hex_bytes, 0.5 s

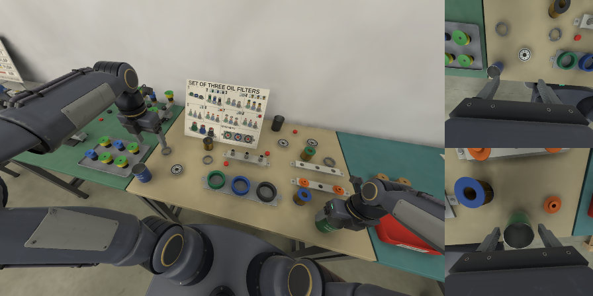R 381 557 135, 0 100 0, 97 0 -25, 82. L -250 386 354, 0 100 0, 97 0 -25, 82. Base. Camera 621, 0 77 64, 100 0 0

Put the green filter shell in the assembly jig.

80180380F8067F97FE893800800800800800800413800800800
